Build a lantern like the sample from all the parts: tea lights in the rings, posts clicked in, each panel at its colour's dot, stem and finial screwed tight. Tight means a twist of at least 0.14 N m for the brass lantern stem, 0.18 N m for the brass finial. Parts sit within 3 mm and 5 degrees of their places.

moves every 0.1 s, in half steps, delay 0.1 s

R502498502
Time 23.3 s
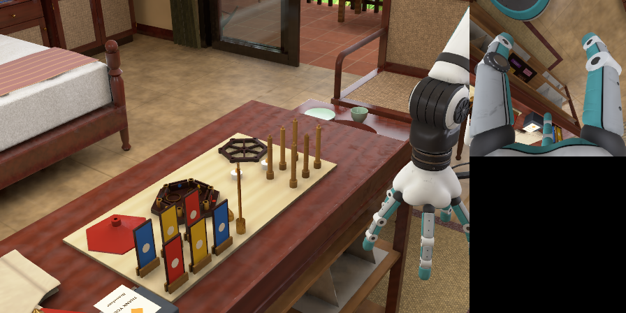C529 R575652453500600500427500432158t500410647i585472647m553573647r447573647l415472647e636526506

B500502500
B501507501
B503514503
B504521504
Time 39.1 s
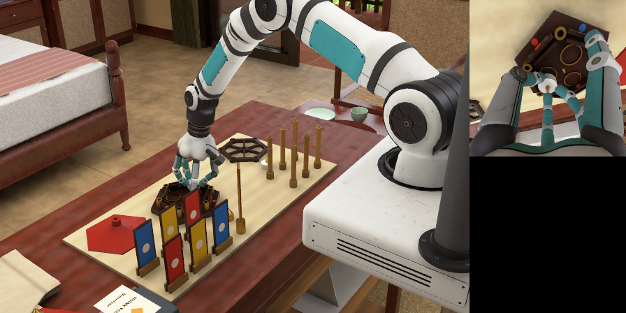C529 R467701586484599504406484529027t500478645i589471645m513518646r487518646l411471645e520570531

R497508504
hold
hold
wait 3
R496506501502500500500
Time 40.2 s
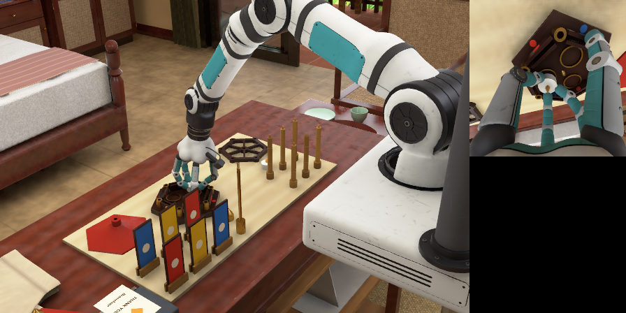C529 R466703586484599504405484528027t500478645i590471645m513518646r487518646l411471645e519571531

R498516500
R500516500
hold
R499510504
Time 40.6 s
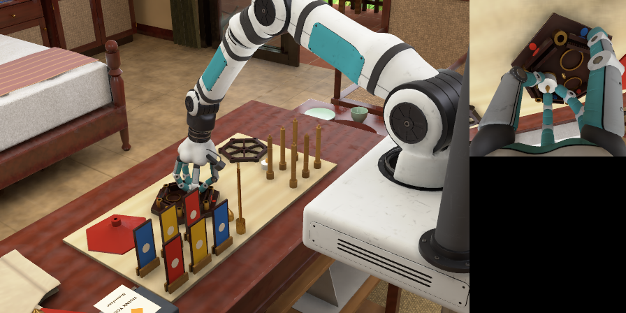C529 R467704585484599503405484528027t500478645i593470644m513518646r487518646l411471645e519572531

R499508504501500496500
R495508505497500485500
R489506506494500479500
R491506504497502485500
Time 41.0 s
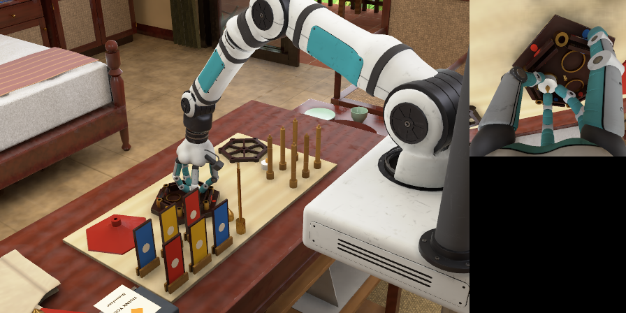C529 R467705585493600501404493528027t500478645i593469644m512518646r487518646l411471645e517576531

R495504505
hold
hold
R497504506500500500500t500517491i498502501m491487491r510486491
Rt500506497i499501500m497495497r503495497
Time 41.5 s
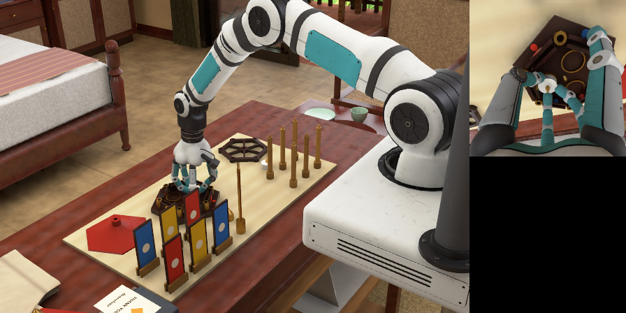C529 R467705585495600501404495529027t500478645i593468643m513518646r487518646l411471645e516577531

Rt500499500i499500500m500501500r500501500
Ri499500500
Ri499500501m500501500r500501500
Rt500500499i499501501r499500500
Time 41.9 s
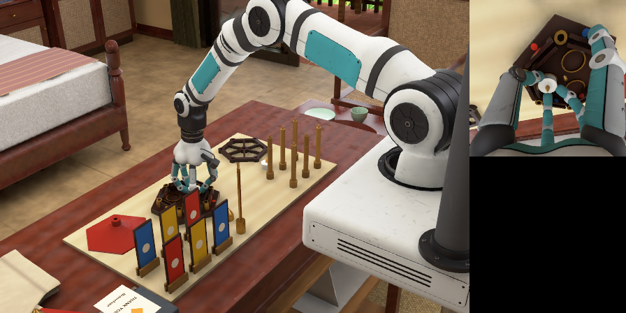C529 R467705585495600501404495529031t500476646i594468642m514519646r486519646l411471645e517577531

Rt500498500m501501500r499501500
Rr499501499
Rt500499500i498501501
Ri498501502
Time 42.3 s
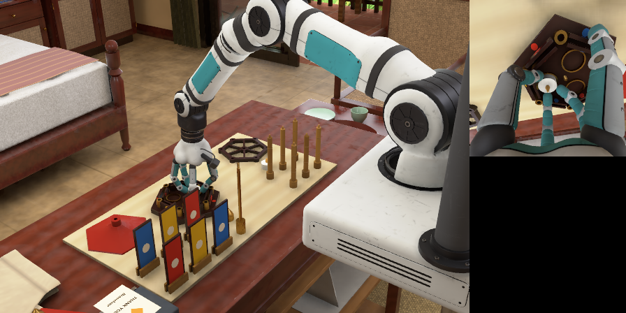C529 R467705585495600501404495529034t500475646i594468643m514520646r485520646l411471645e517577531

R497502504t500501500
R497492504i497501502
R497480504i499501501
R503462507i499501500
R512446512500502500500t500500501i520495485m500499500r500501501l477492484
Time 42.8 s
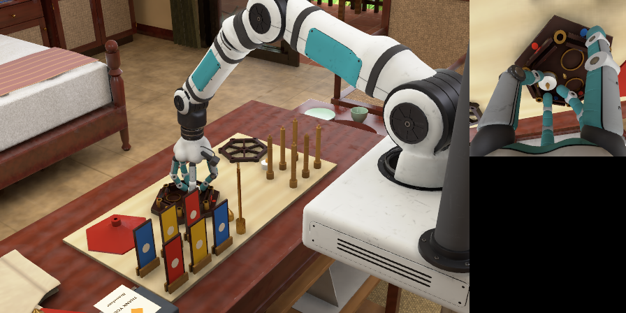C529 R467701585495600501404495529034t500475646i592469644m514520646r485521646l411471645e518573530

R530436524498506498500t500503501i520495485m498497500r502498501
R547432533498510498500
R561440542498512498500t500503500r502496500
R571450548498512498500t500503499r501498499
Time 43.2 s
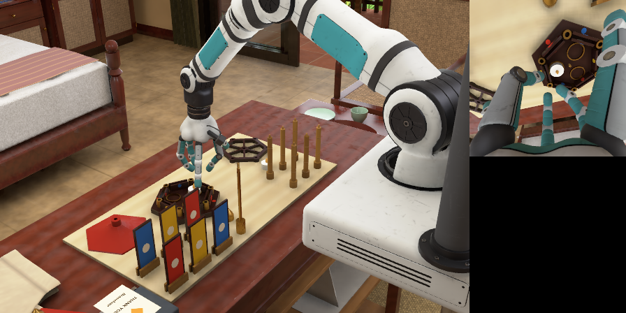C529 R475686591496600501406496534029t500478647i611464631m513518646r486519647l389464631e525561531

R576460551498514498500t500506497i498501502m497496498r503496498l502501502
R578466553498514498500t500499500i501500499m500501500r500501500l499500499
R581472556498514498500t500502499i500500501m499498499r501499499l500501500
R583476556500514498500t500503499i496501503m498497499r502497499l504501503
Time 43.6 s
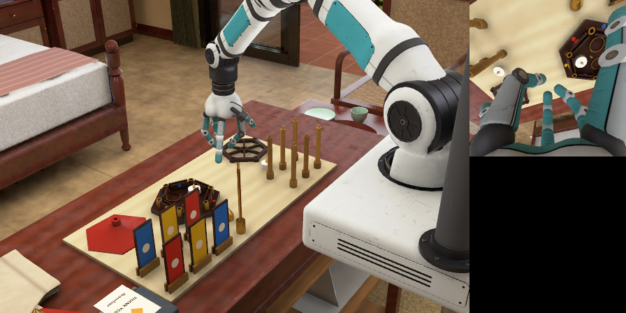C529 R491678600497600500409497542023t500482645i611464631m511516645r488517645l389464631e532557533

R583480556500516498500t500506497i494502505m497496498r503495498l506502505
R583484556498516498500i494502505l506502505
R583490556498514498500t500495503i504498496m502503502r498502502l496499496
R584496554499514496500i506498495l494498495
